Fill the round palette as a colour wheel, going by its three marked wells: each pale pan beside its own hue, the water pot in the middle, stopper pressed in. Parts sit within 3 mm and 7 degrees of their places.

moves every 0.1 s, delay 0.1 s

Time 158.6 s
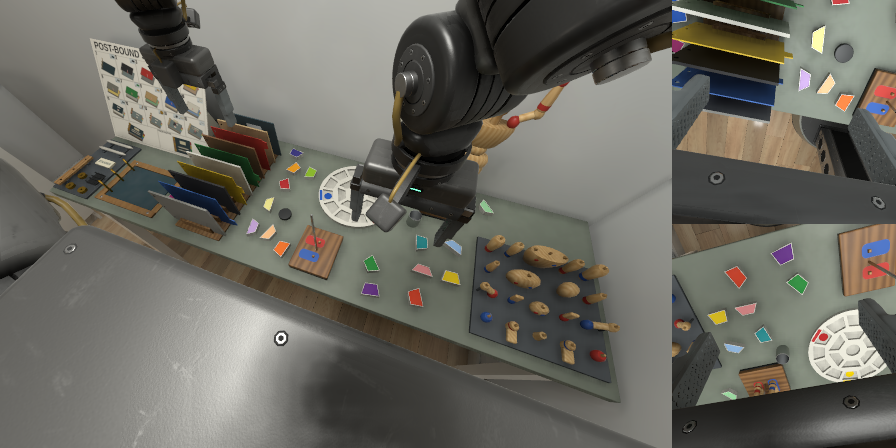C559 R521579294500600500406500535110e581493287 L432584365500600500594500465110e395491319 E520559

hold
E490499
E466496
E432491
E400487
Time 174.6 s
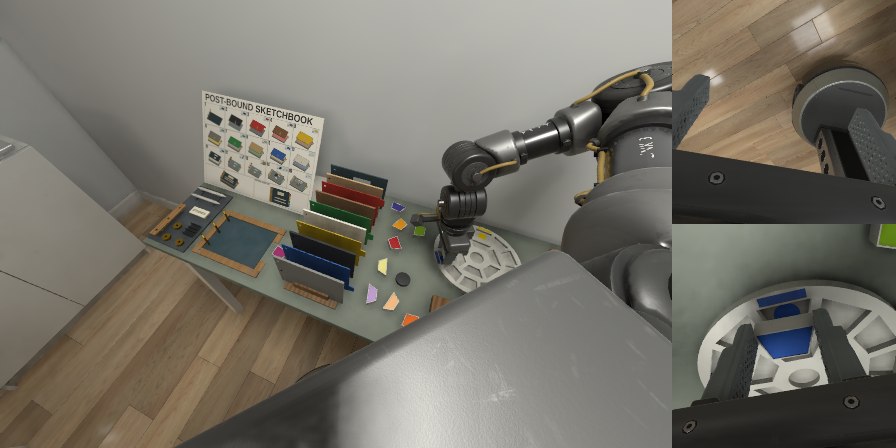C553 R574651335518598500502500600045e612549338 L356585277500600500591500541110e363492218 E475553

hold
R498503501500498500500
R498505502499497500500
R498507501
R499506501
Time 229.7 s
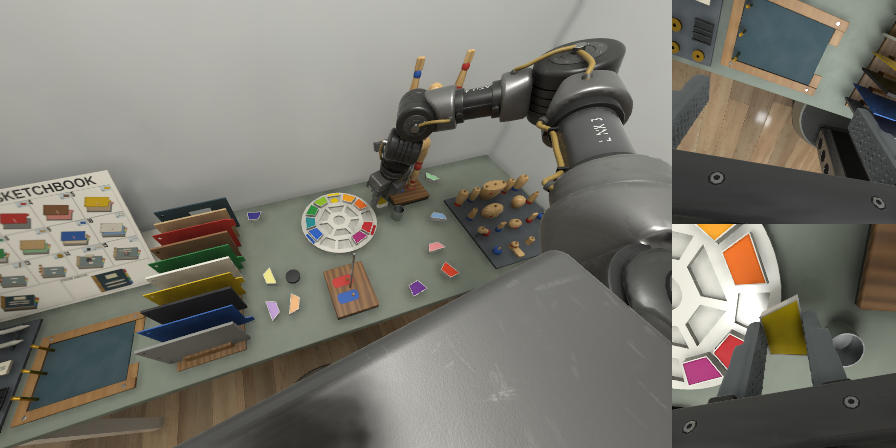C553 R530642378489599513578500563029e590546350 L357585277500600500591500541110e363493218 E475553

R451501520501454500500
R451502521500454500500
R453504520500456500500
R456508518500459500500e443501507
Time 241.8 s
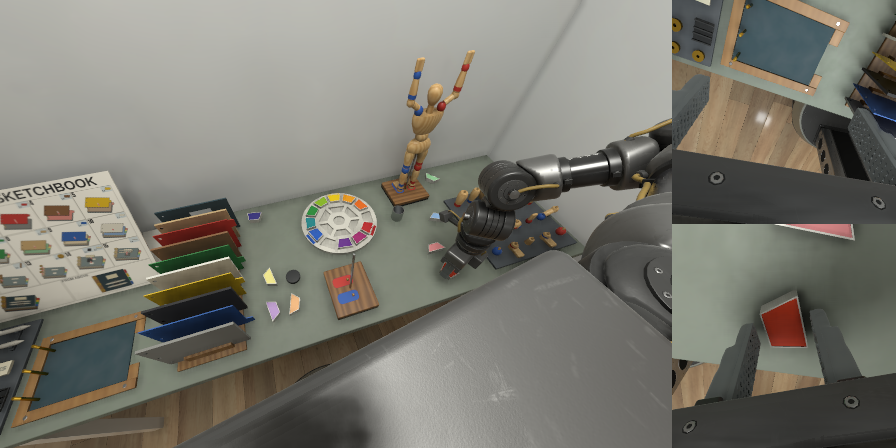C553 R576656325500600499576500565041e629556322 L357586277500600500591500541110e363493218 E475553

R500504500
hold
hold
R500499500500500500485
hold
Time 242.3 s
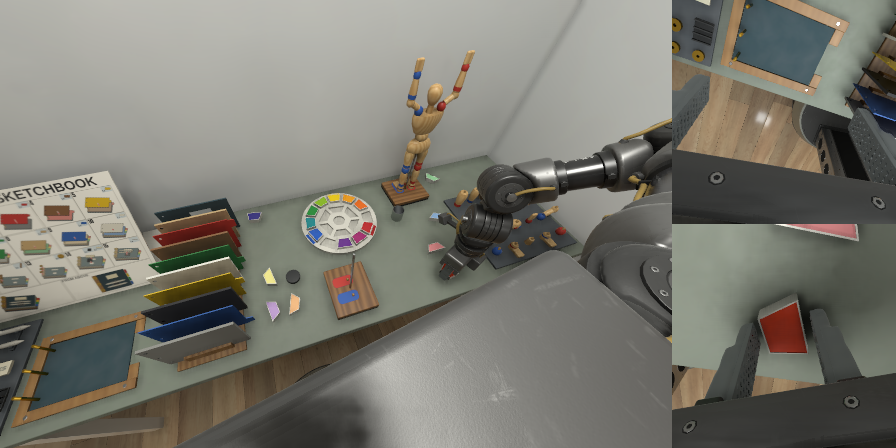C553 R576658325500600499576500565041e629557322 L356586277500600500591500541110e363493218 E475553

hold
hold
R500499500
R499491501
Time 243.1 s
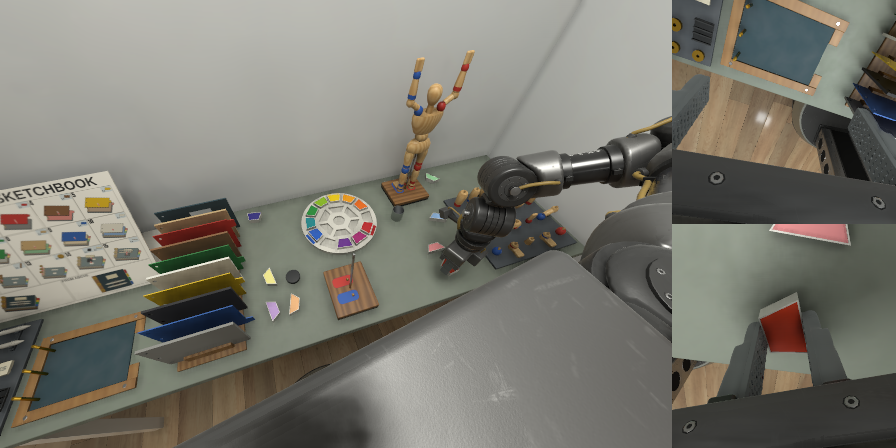C553 R574652327500600500578500563029e628555323 L356585277500600500591500541110e363493218 E475553

R455487541500513500500
R453491542500514500500
R452493542500514500500
R453496542501514500500
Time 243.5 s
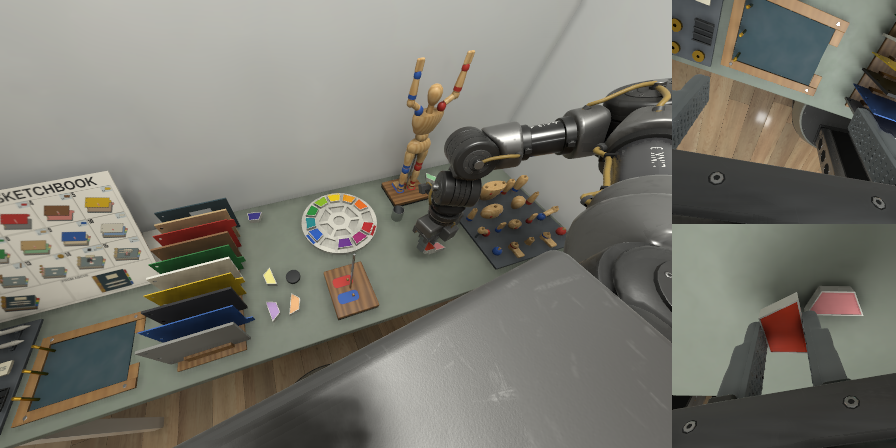C553 R559647341500600499587500550029e613552337 L357586277500600500591500541110e363493218 E475553

R452499543501514500500e450496529
R453503543500514500500e449498526
R453504543500513500500e448500523
R456506540501512501500e453503517
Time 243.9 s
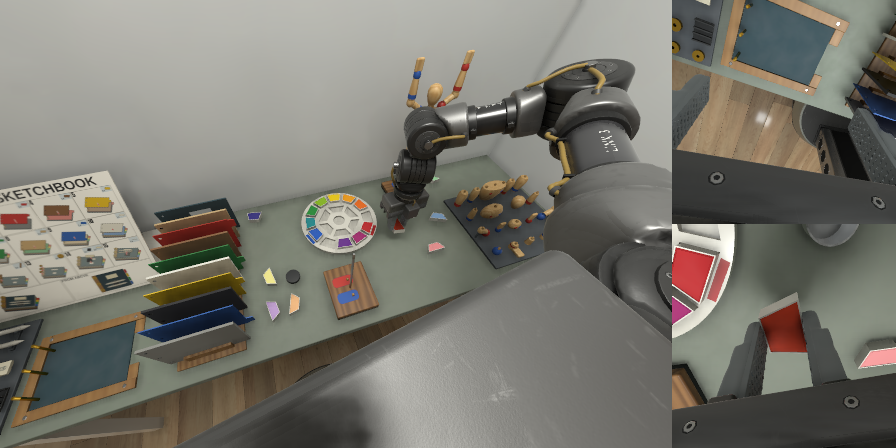C553 R541646358500600499594500533029e594551348 L356585277500600500591500541110e363493218 E475553

R462508535501511500500
R473511525501509500500
R482512516
R492508507501502501500
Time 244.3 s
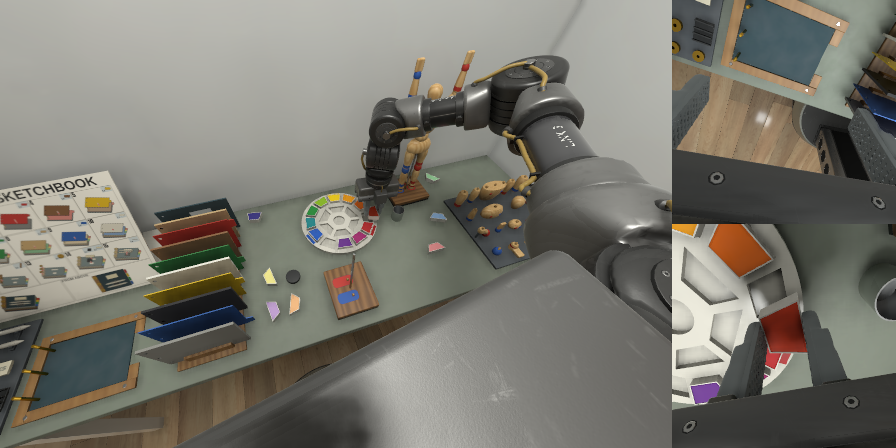C553 R526649371500600499598500518029e577553354 L357586277500600500591500541110e363493218 E475553

hold
R501500500
hold
hold
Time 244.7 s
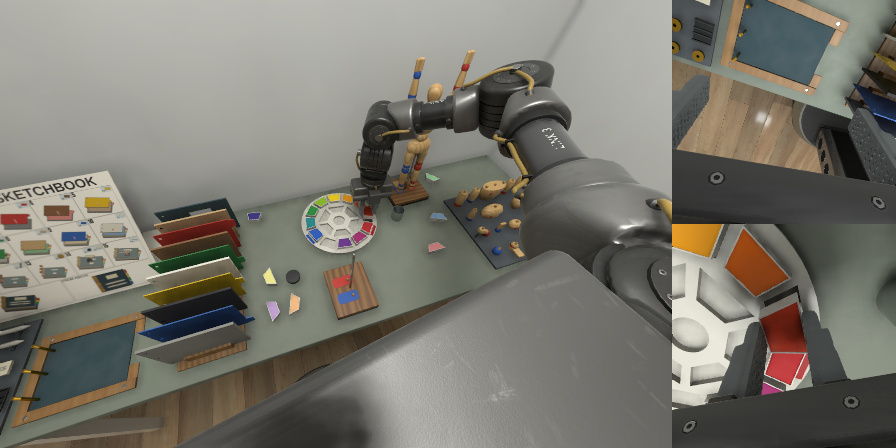C553 R524651373499600500599500517029e575555355 L356586277500600500591500541110e363493218 E475553

R501504500
R501508500499501500500
R501512500
R500512500
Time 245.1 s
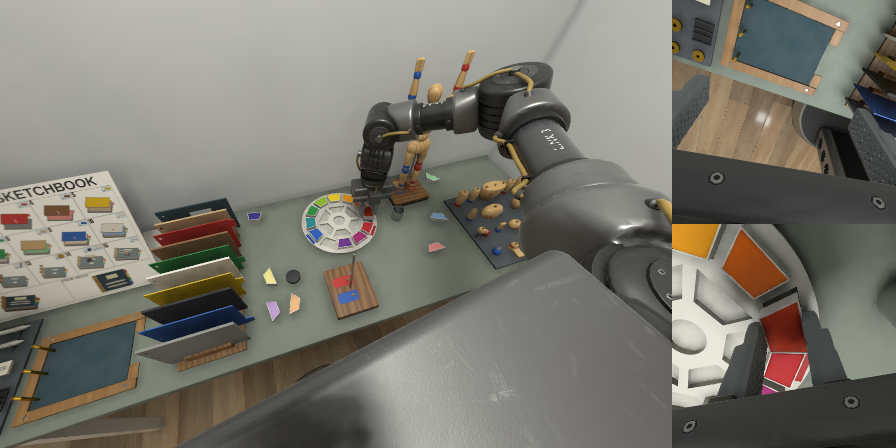C553 R524653373500600500599500516029e575556355 L357586277500600500591500541110e363493218 E475553

hold
R500503500
hold
hold
R500500500500500500510
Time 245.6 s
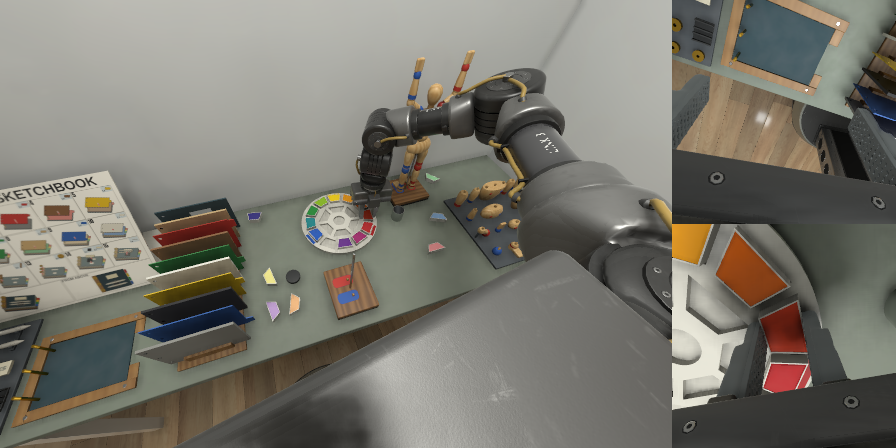C553 R524656373500600499599501516029e574558355 L356586277500600500591500541110e363493218 E475553

R500500500500500500508
hold
hold
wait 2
R502495499500501500500
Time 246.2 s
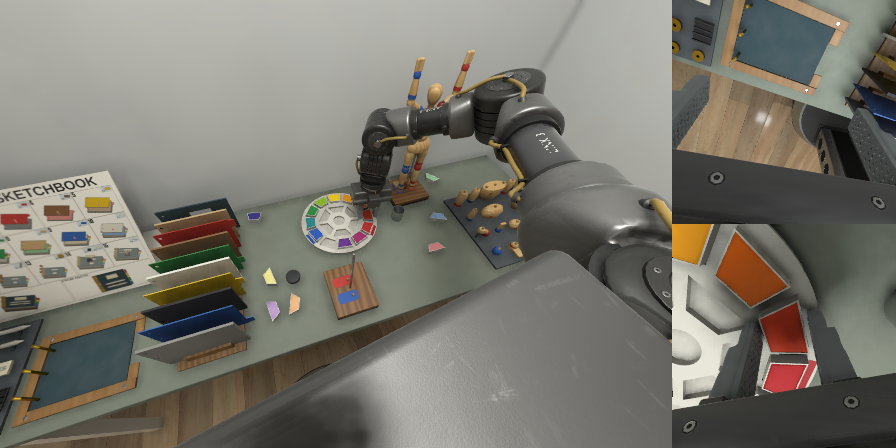C553 R524656373500600499599501516037e574558355 L356586277500600500591500541110e363493218 E475553

R504486498500503500500
R513480492500510499500
R526482484500522499500
R539487476500533500500
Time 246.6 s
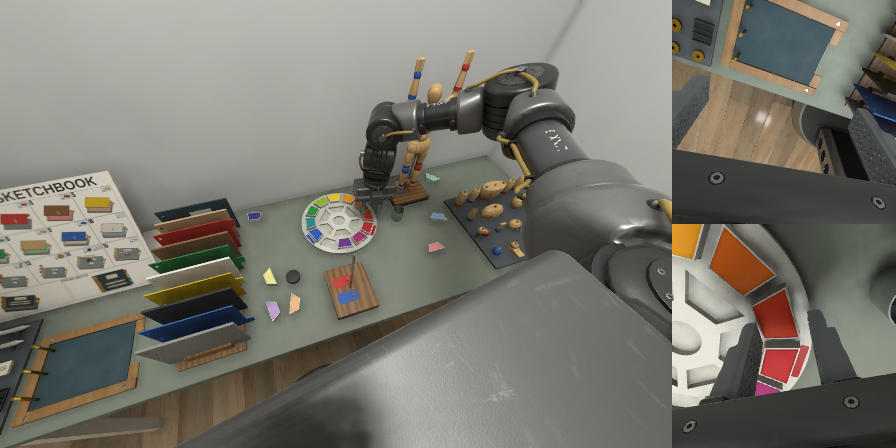C553 R527651371500600499600500508037e577555354 L357586277500600500591500541110e363493218 E475553

R547491472500540500500
R550495469500542500500
R551497469500544500500e553498475
R550500469500544500500
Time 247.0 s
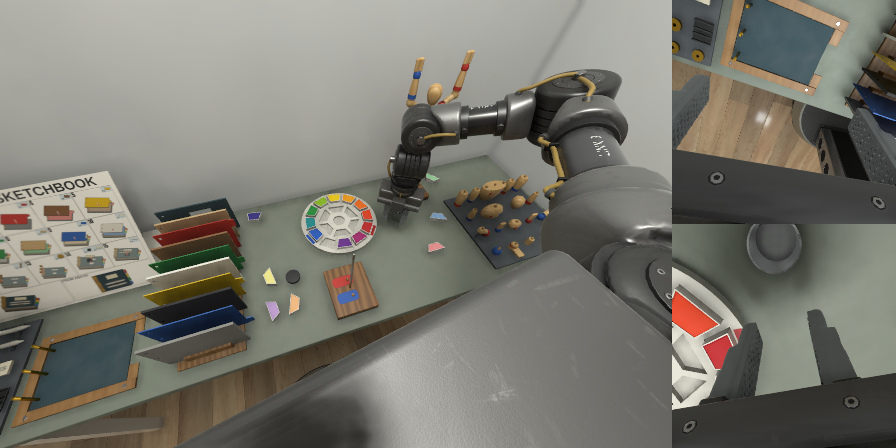C553 R544648361500600500591500458037e595555348 L356585277500600500591500541110e363493218 E475553

R550503469499544500500
R548505470499541499500
R544507473500538500500
R535509478500531500500
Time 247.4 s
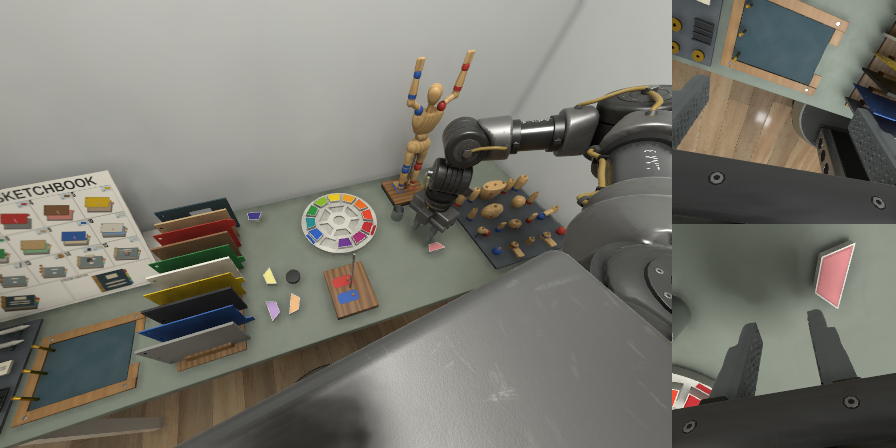C553 R561648350500600500559500419037e614555336 L356585277500600500591500541110e363493218 E475553

R525511484500522500500
R514509491499512499500
R506505496500506499500
hold
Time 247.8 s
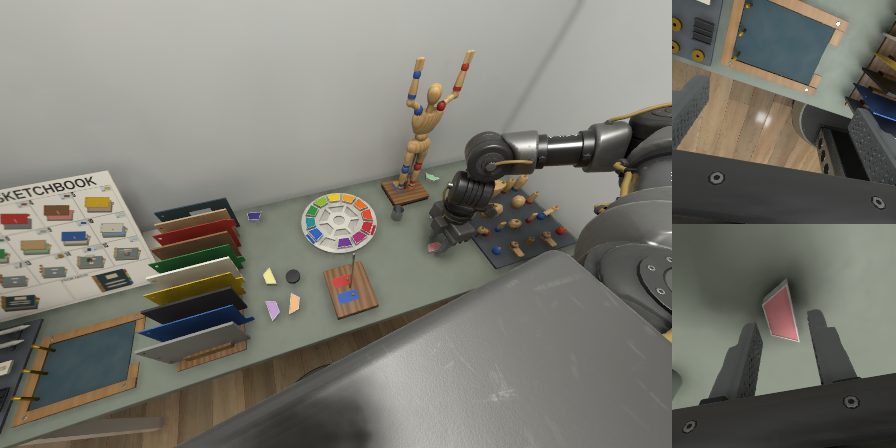C553 R571652344500600500530500405037e623557328 L356585277500600500591500541110e363493218 E475553

R500500499500500500500
R500500500
hold
hold
R499501502
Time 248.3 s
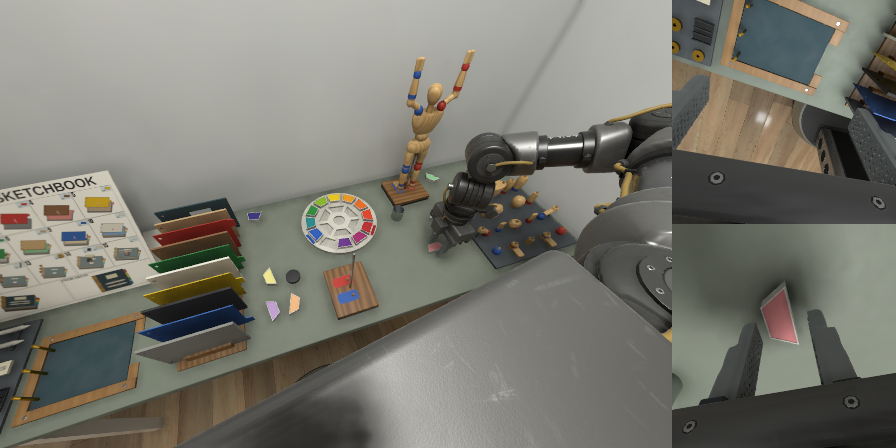C553 R572652343500600500529500404037e624557328 L356585277500600500591500541110e363493218 E475553

R499504503500499500500
R499509503
R500513501
R500512500
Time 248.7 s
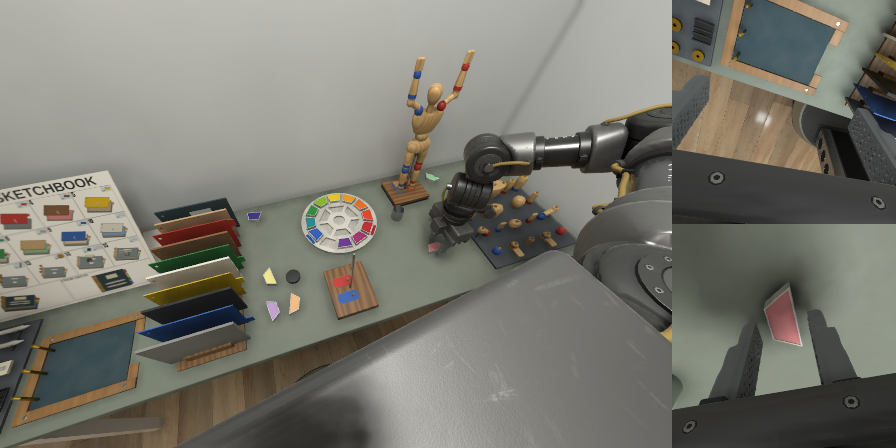C553 R572654344500600500529500404037e623557328 L356585277500600500591500541110e363493218 E475553

R500508500500500500482
hold
R500501500
hold
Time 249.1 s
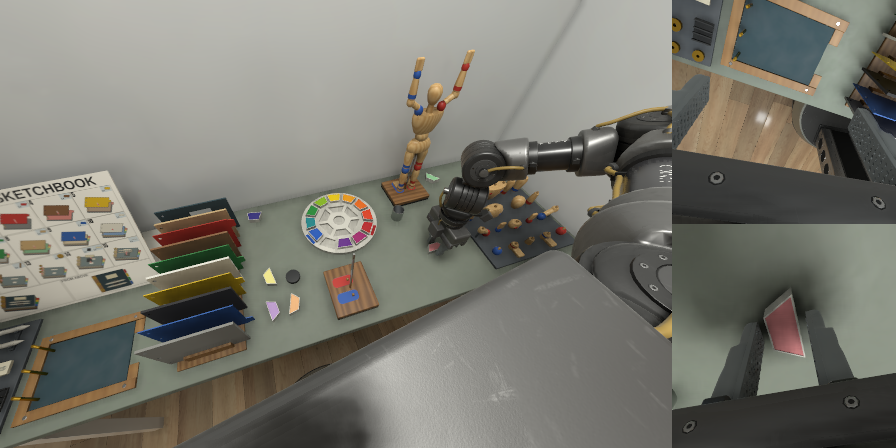C553 R571657344500600500529500404027e622559329 L356585277500600500591500541110e363493218 E475553

R500499500
R498490500500499500500
R494481502500497500495
R478476508500490500500e485489515
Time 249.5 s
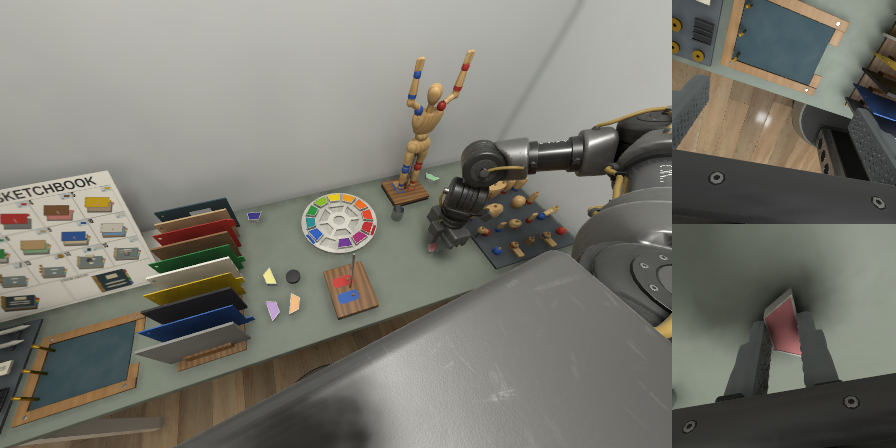C553 R571656344500600500530500405022e622558329 L356585277500600500591500541110e363493218 E475553

R462478513500483500500
R446482519500477500500
R439487521500474500500
R436492523500472500500
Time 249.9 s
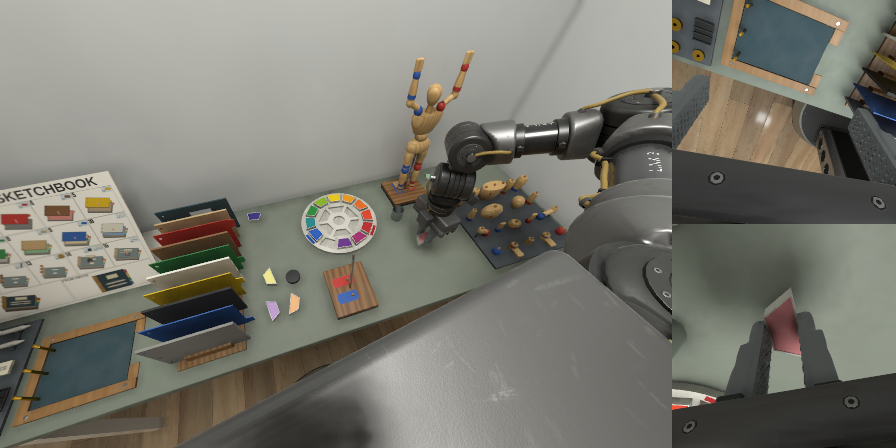C553 R559648349500600500547500412022e613555337 L356586277500600500591500541110e363493218 E475553

R436495522500472500500e436491534
R436499522500472500500e433489530
R437502522500473500500e433491524
R442506520500474500500e439498517
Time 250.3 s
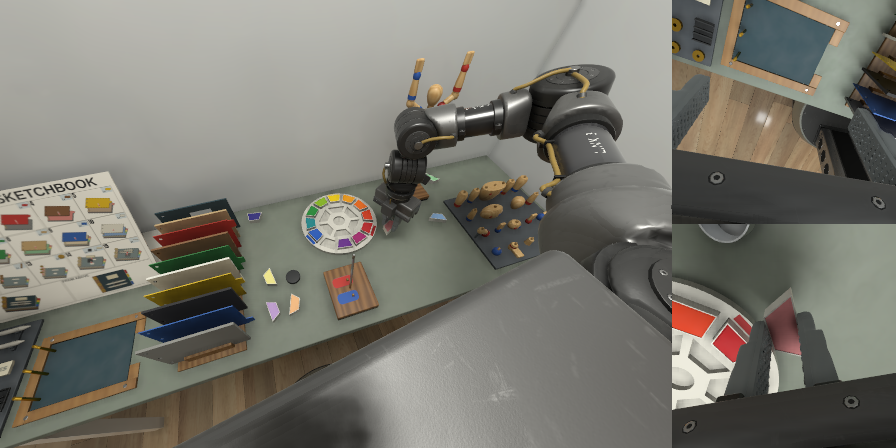C553 R535646357500600500576500435022e589553350 L356586277500600500591500541110e363493218 E475553

R448507518501477501500
R463511513501483501500
R476512509501489501500
R489508504
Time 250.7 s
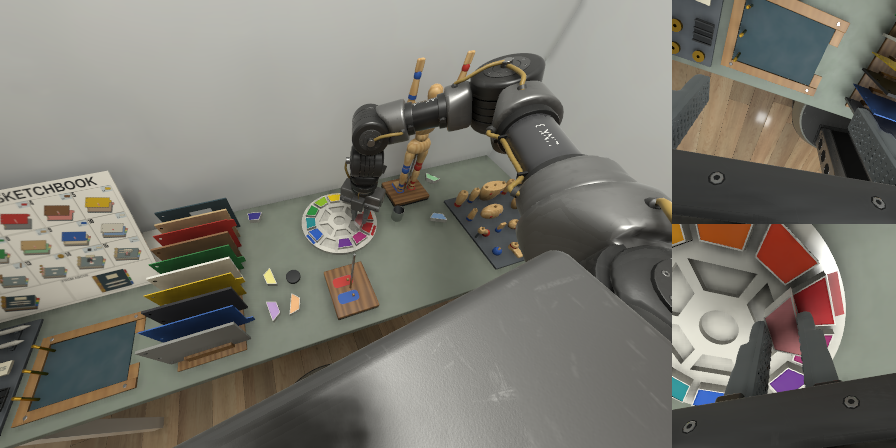C553 R516649364500600500592500461022e569553356 L357586277500600500591500541110e363493218 E475553

hold
R500500500500500500500
hold
hold
R501505500
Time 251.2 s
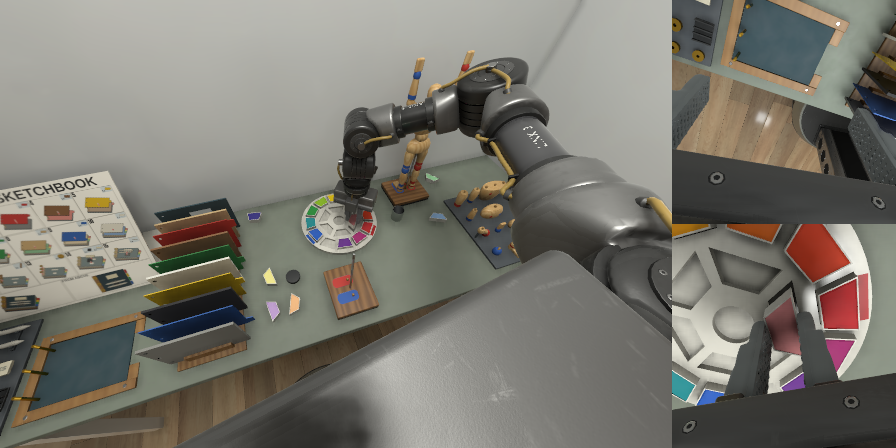C553 R512651365500600500594500465022e566554356 L356586277500600500591500541110e363493218 E475553

R501509500
R501513499
R500511500501500501500
R500508499
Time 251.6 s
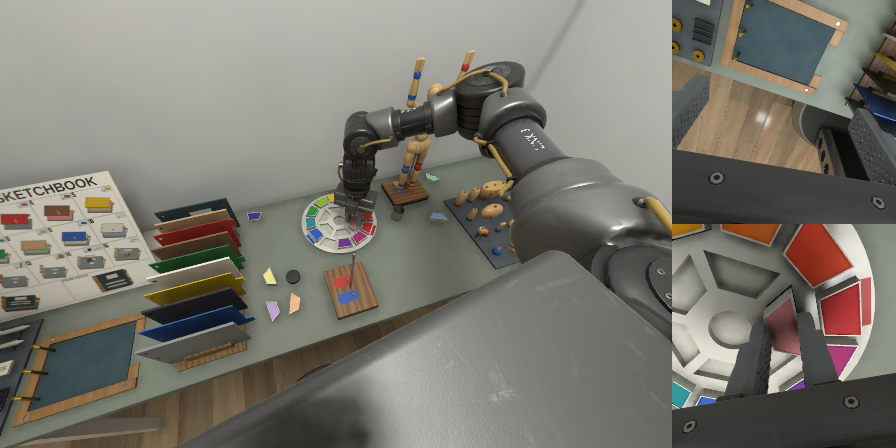C553 R513654365500600500594500465022e565556356 L356586277500600500591500541110e363493218 E475553

R500503500
hold
hold
hold
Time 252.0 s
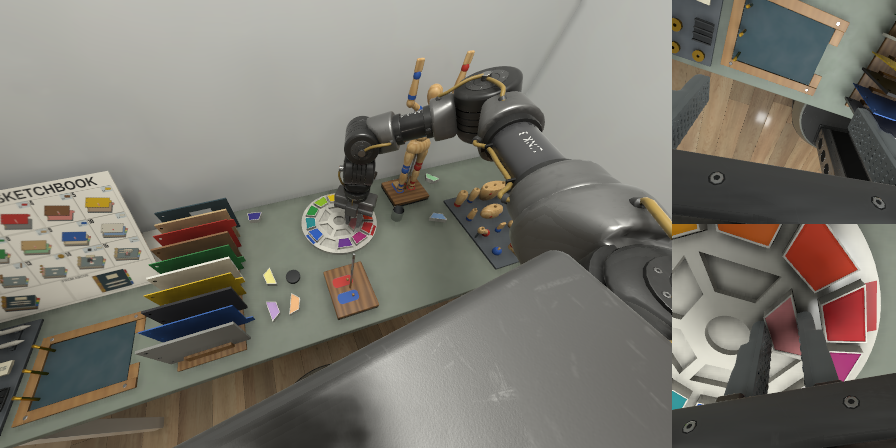C553 R513656365499600501594501465022e566557356 L356586277500600500591500541110e363493218 E475553

R500501500500500500510
R500501500500500500508
hold
hold
R499494499500501500500
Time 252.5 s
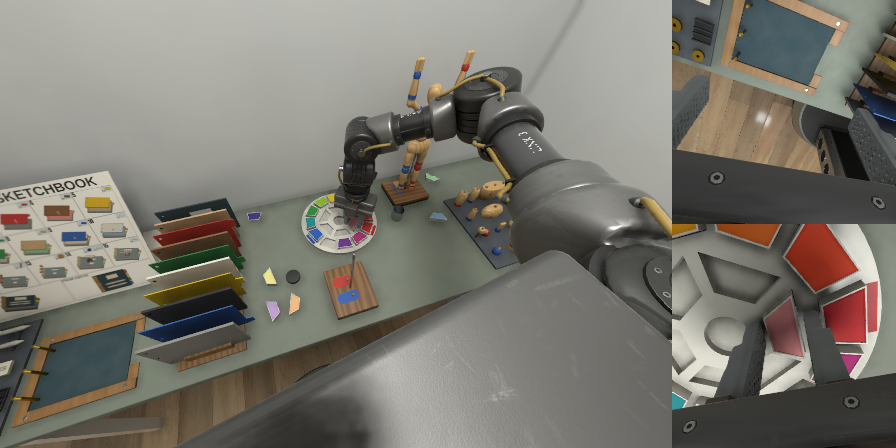C553 R513656365499600501594501465030e566558356 L356586277500600500591500541110e363493218 E475553

R498486497
R489481491499504499535
R475482481499509499500
R461486470499514499500
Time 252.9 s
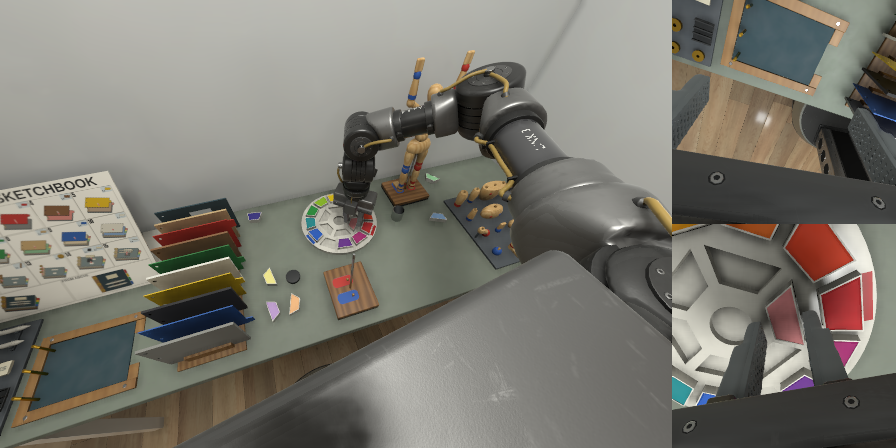C553 R512653365499600501593501464030e565555356 L356586277500600500591500541110e363493218 E475553

R453489464500516500500e456496501
R450492461500517500500e449494499
R450494461500518500500e445492496
R450497460500519500500e444497492 Le500500500
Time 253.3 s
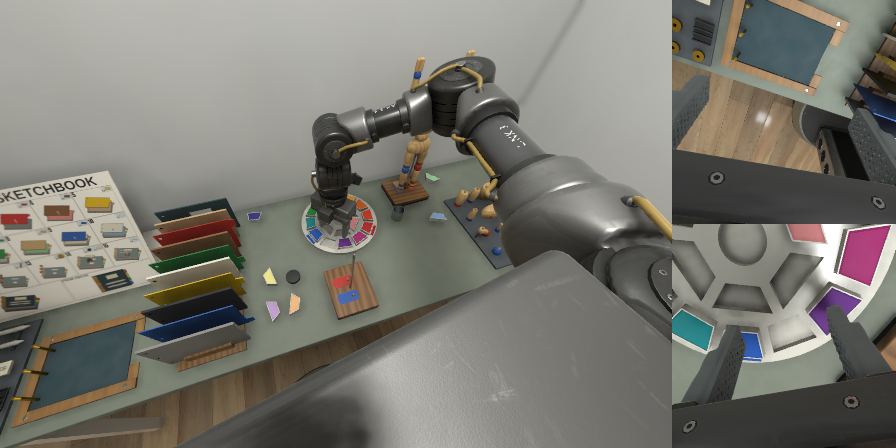C553 R495647352500600500584500446065e550553356 L357586277500600500591500541110e363493218 E475553

R450500460500519500500e443502489
R450503460500518500500e442500485
R449505461499518500500e442500481
R452506463500517500500
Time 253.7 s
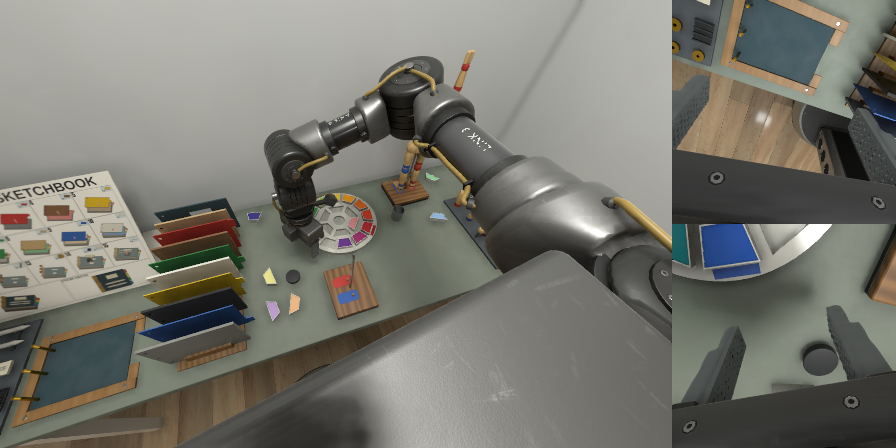C553 R478647339500600500570500429065e528553353 L356585277500600500591500541110e363493218 E475553

R456508466500516501500
R465510472500513501500
R476510482500509501500
R486509489500505500500
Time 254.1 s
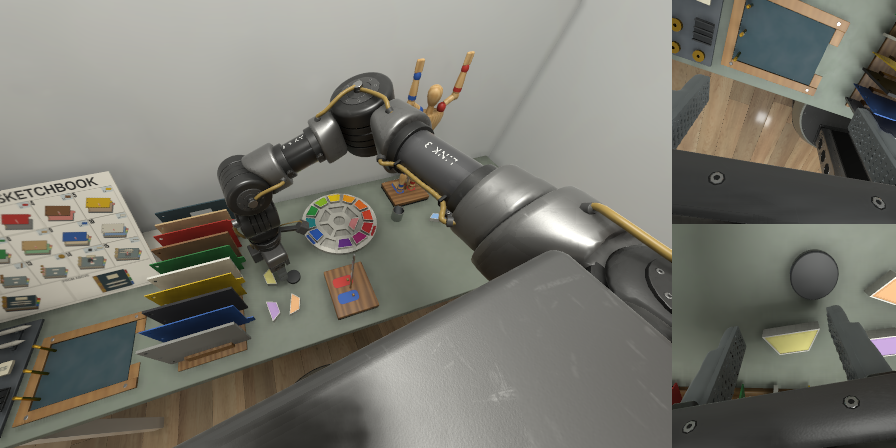C553 R459651324500600500552500414065e510557345 L357586277500600500591500541110e363493218 E475553

hold
hold
hold
hold
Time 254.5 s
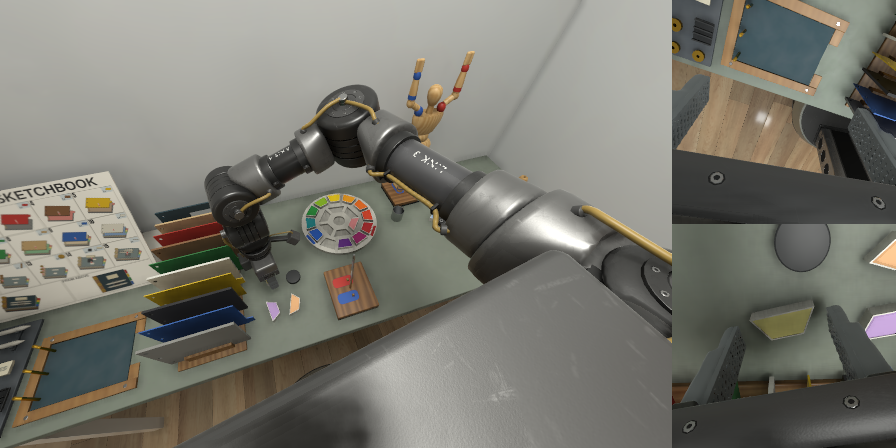C553 R455653321500600500548500412065e506559342 L357586277500600500591500541110e363493218 E475553

hold
R500508501
R500514501500499500500
R500516500
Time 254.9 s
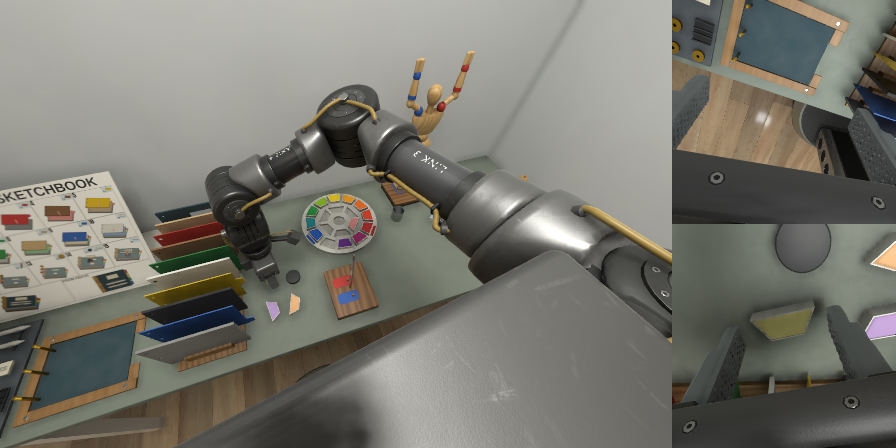C553 R455653322500600500548500412065e506559342 L356586277500600500591500541110e363493218 E475553

R500510500500499500485
hold
hold
hold
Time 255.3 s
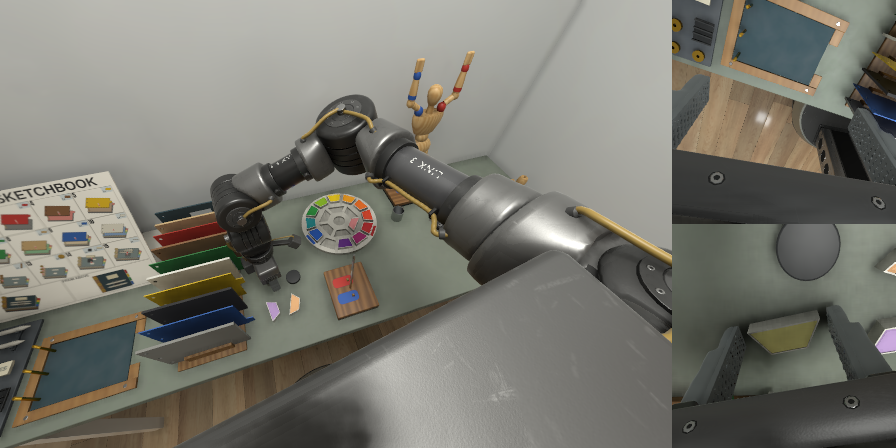C553 R455658321500600500549500413060e506563342 L357586277500600500591500541110e363493218 E475553

R500498500
R501490502
R504480506500497501496
R514476519500489501500
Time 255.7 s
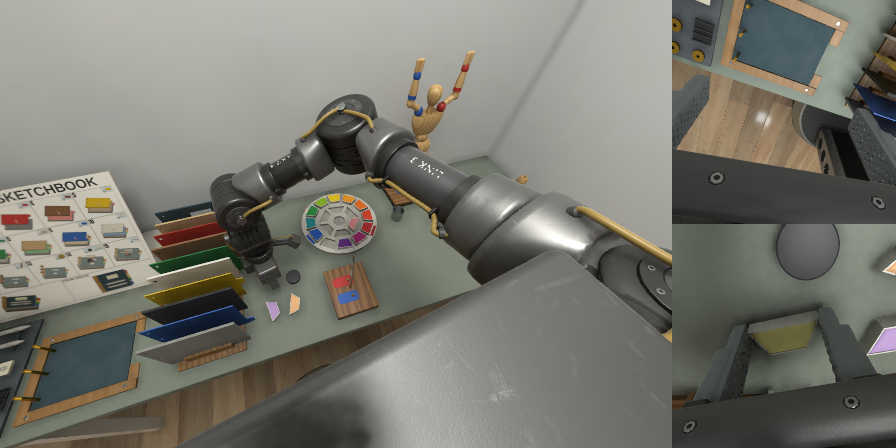C553 R455657322500600500549500413053e506562342 L357586277500600500591500541110e363493218 E475553

R524478533500481500500e527475518
R533483546500474499500e537474520 Le501503499
R537487552500471500500e542476520
R539490554500469500500e544479518
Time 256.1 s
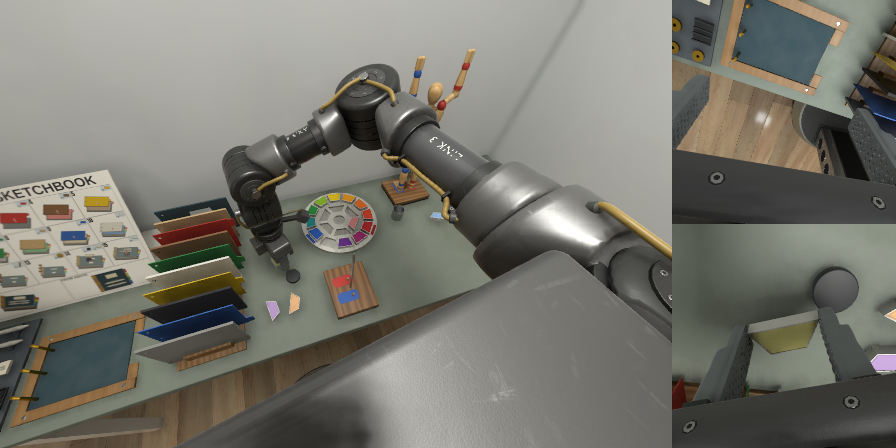C553 R463647332500600500566500425053e515552348 L357585277500600500591500541110e363492218 E475553

R540494554500469500500e541483514
R540497554500468500500
R539499555500468500500
R540502555501468500500
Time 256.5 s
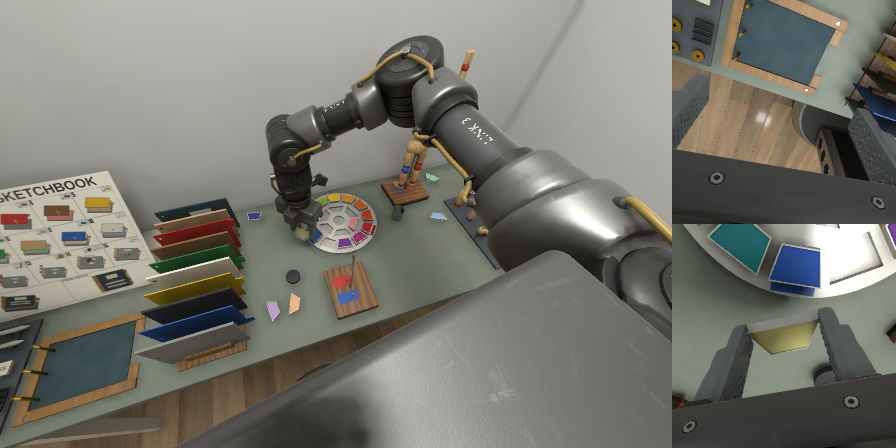C553 R476646350500600500588500452053e531546353 L356586277500600500591500541110e363493218 E475553

R539505554501469500500
R536507550501471500500
R531508544500474500500e517507503
R523510532500481500500
